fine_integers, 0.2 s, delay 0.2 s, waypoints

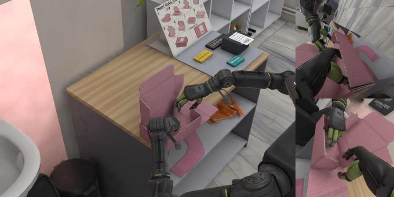R 566 -59 49, 34 19 -92, 44 83 34, 52, tips 15 13 124, 24 80 126, 6 81 125, -10 40 66, -21 39 60. L 535 92 16, 39 -7 -92, 4 100 -6, 78, tips 8 -3 124, 22 -95 125, 6 -96 125, -9 -41 65, -21 -39 59. Base. Camera -188 911 1175, 54 -53 -66, -71 -71 -1
56578,-5851,4883,7245,27283,4037,5176,1507,1333,12444,2396,7966,12593,578,8053,12496,-965,4023,6631,-2128,3888,5954,53533,9216,1614,340,27332,-870,7765,780,-280,12394,2183,-9534,12492,589,-9556,12477,-948,-4076,6510,-2128,-3915,5854,0,0,0

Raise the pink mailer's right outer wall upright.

53268,-15552,6100,4139,25658,3168,5202,1513,1345,12444,2302,7997,12512,650,8012,12483,-967,4023,6643,-2058,3888,5803,53609,9427,6,315,27544,-713,8145,1474,133,12430,2376,-9580,12512,587,-9562,12472,-950,-4079,6526,-2061,-3891,5761,72,-25,0
